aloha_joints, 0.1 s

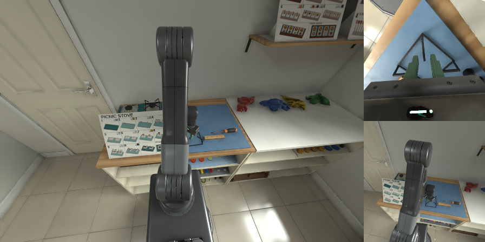R joints 8 41 113 0 25 34, 405 -113 84, 1 0 -100, 67 74 1, 24. Torso joints 536. Base. Head -6 46. Camera -89 -9 758, 69 -7 -72, -11 -99 0
[0.137, 0.715, 1.977, 0.007, 0.443, 0.591, 0.22, 0.536, 0.000, 0.000, 0.000, -0.108, 0.802]

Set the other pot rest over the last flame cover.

[0.139, 0.758, 1.978, 0.007, 0.399, 0.588, 0.22, 0.536, 0.000, 0.000, 0.000, -0.108, 0.802]
